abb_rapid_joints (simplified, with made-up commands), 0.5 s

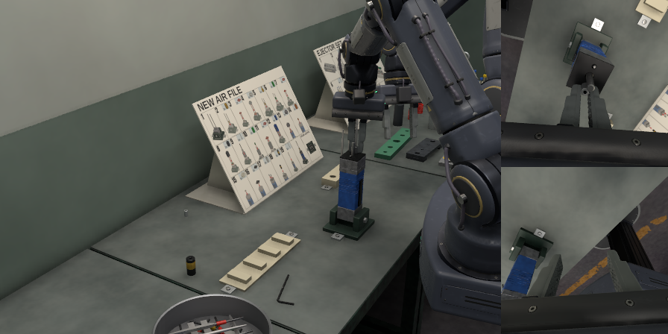R joints 27 10 1 120 -8 58 40, 289 -303 181, -17 30 -94, -86 -50 0, 55. L joints -43 50 10 88 -24 61 -16, 361 -139 200, 0 1 -100, 99 13 0, 9. Torso joints 541. Base. Camera 77 1126 721, 36 -84 -41, -92 -39 -2
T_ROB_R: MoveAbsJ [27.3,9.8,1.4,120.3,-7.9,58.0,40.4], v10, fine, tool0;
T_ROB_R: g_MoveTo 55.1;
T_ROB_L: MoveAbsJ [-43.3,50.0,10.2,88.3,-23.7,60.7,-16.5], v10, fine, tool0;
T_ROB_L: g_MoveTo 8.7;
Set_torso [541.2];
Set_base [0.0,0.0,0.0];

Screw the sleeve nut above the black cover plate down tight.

T_ROB_R: MoveAbsJ [27.3,9.9,1.4,120.2,-7.9,58.1,40.4], v10, fine, tool0;
T_ROB_L: MoveAbsJ [-33.4,51.5,25.5,90.3,-35.8,63.9,-73.0], v150, fine, tool0;
T_ROB_L: g_MoveTo 18.8;
